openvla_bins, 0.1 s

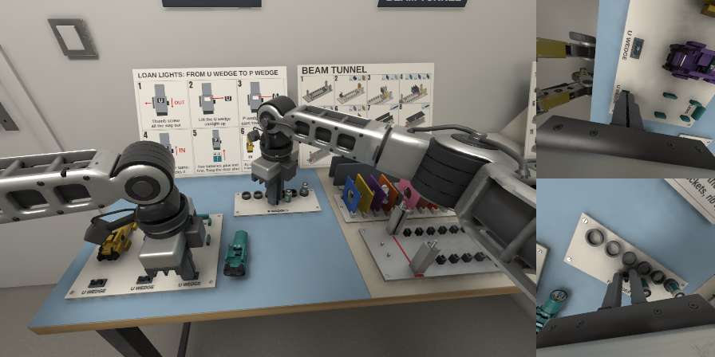R 17 46 559, 0 80 60, 63 -46 62, 14. L -141 160 399, 2 80 60, -8 -59 80, 2. Base. Camera 394, 0 -80 -60

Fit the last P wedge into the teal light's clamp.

128 128 128 128 128 128 32 128 128 128 128 128 128 0 128 128 128
